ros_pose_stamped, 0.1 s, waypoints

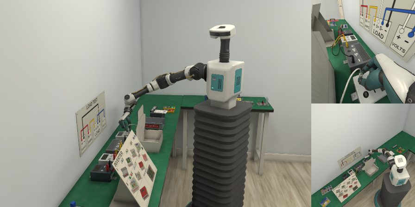R 326 -582 106, 11 54 -83, 99 -16 3, 1, tips 14 35 124, 16 57 126, 6 45 63, -10 43 57, -22 42 52. Base. Camera 1685 870 920, -72 -63 -30, -65 76 -1
pose: {position: {x: 0.3258, y: -0.5820, z: 0.1059}, orientation: {x: -0.725, y: -0.625, z: -0.231, w: 0.177}}
gripper: {position: 0.0010}
thumb: {thumb_x: 0.0141, thumb_y: 0.0351, thumb_z: 0.1240}
index: {index_x: 0.0158, index_y: 0.0570, index_z: 0.1260}
middle: {middle_x: 0.0065, middle_y: 0.0454, middle_z: 0.0633}
ring: {ring_x: -0.0101, ring_y: 0.0427, ring_z: 0.0567}
little: {little_x: -0.0222, little_y: 0.0415, little_z: 0.0515}
base: {forward: 0.0000, left: 0.0000, turn_left: 0.000}

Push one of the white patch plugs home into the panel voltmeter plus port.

pose: {position: {x: 0.3264, y: -0.5825, z: 0.1046}, orientation: {x: -0.720, y: -0.631, z: -0.244, w: 0.155}}
gripper: {position: 0.0000}
thumb: {thumb_x: 0.0160, thumb_y: 0.0447, thumb_z: 0.1213}
index: {index_x: 0.0178, index_y: 0.0476, index_z: 0.1230}
middle: {middle_x: 0.0065, middle_y: 0.0454, middle_z: 0.0634}
ring: {ring_x: -0.0097, ring_y: 0.0421, ring_z: 0.0562}
little: {little_x: -0.0219, little_y: 0.0415, little_z: 0.0515}
base: {forward: 0.0006, left: 0.0004, turn_left: 0.000}
